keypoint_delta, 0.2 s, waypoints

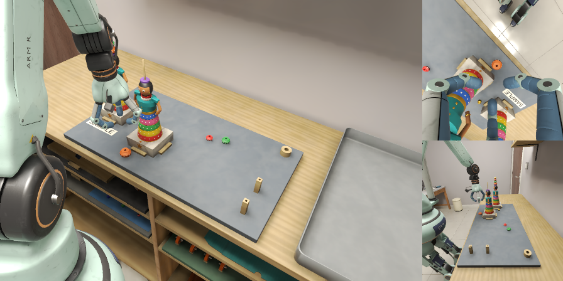R -220 532 656, 10 99 3, -96 9 28, 42, tips 0 -29 132, 25 14 132, -25 14 133. Base. Camera 678, 4 67 75, 100 -7 0

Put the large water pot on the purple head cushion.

R497550498496500502504499498t500500500i500500499m501500500 B500500500
